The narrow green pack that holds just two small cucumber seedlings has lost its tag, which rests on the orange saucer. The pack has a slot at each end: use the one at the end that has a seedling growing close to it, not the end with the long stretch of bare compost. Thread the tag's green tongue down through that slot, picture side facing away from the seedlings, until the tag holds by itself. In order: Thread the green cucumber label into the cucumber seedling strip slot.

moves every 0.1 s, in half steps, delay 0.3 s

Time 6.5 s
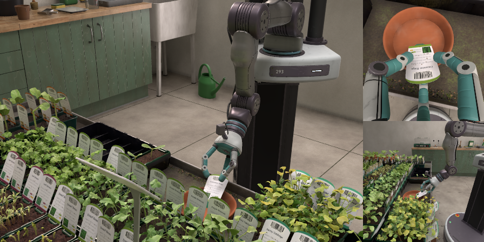C524 R520646485461564434442538572033t500476623i520512623m480512623e541551520

R499498502t500502500i499499500m501499500
Rt500507498i492495497m508495497
R500496500t500505500i496498500m504498500
R500496500t500504499i496498499m504498499
Rt500513494i485491492m515491492
R501496503t500504501i497498501m503498501
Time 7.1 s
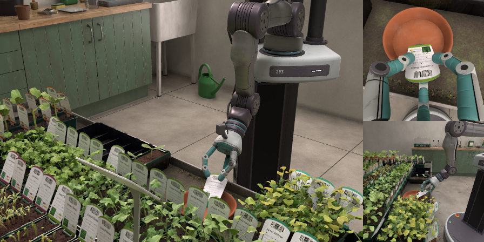C524 R520646485461564434442538572029t500479623i518511623m482511623e540551520

Rt500501502
R499496502t500499503i502501504m493504504
Rt500503501i498499502
R500496500t500505500i496498500
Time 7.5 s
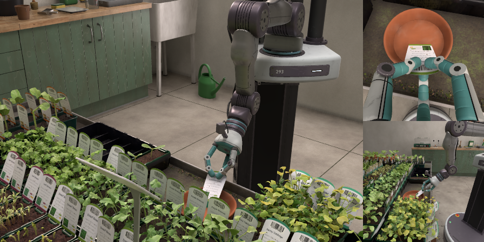C524 R520645485461564434442538572008t500488621i509505621m491505621e541551520

R500496500t500505500i495497500
Rt500505500i495497500
R499496502t500505500i495497500
Rt500504498i495497497m505497498
